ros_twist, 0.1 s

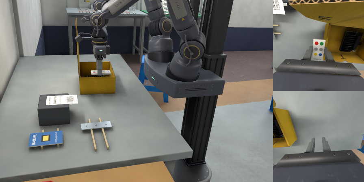R 403 -282 138, 0 0 -100, -8 -100 0, 24. L 464 126 130, 0 1 -100, -6 -100 -1, 39. Base. Camera 622 1189 523, -28 -87 -41, -96 28 6

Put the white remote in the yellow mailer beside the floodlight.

right_twist: {linear: {x: 0.000, y: 0.000, z: 0.000}, angular: {x: 0.00, y: 0.00, z: 0.00}}
right_gripper: {position: 0.024}
left_twist: {linear: {x: -0.030, y: -0.211, z: -0.018}, angular: {x: 0.00, y: 0.00, z: 0.00}}
left_gripper: {position: 0.036}
cmd_vel: {linear: {x: 0.000, y: 0.000}, angular: {z: 0.00}}
